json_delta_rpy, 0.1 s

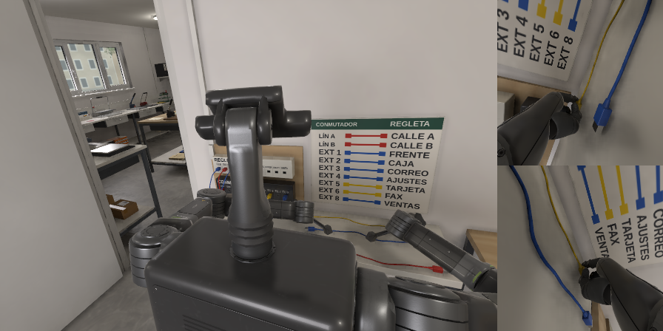R 612 -328 850, 27 -50 -82, 96 17 22, 0, tips 25 79 95, 23 115 120, 6 44 74, -10 41 66, -21 39 60. L 609 87 851, 27 50 -82, -96 17 -21, 0, tips 25 -79 95, 23 -114 121, 6 -44 74, -10 -40 66, -21 -39 60. Base. Camera -254 -143 1456, 84 40 -36, 40 -91 -10

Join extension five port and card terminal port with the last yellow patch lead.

{"right": {"position": {"x": -0.5, "y": -0.2, "z": 6.0}}, "left": {"position": {"x": -0.6, "y": -2.3, "z": 5.5}}}
